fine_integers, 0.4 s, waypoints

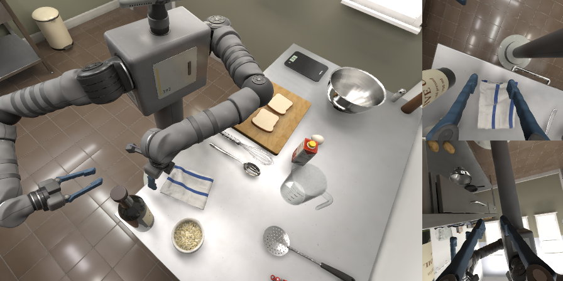R 150 -425 14, -4 92 -38, -100 -4 0, 38. L 317 -239 70, -14 -6 -99, -39 92 0, 73. Camera 630 -335 815, -36 39 -85, 64 76 8
14990,-42482,1380,-15222,14685,10237,3802,31658,-23939,6988,5957,-29325,459,7322

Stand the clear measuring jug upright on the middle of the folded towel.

14995,-42465,1387,-15226,14686,10236,3802,39802,-12432,15092,7501,-29583,1068,6719
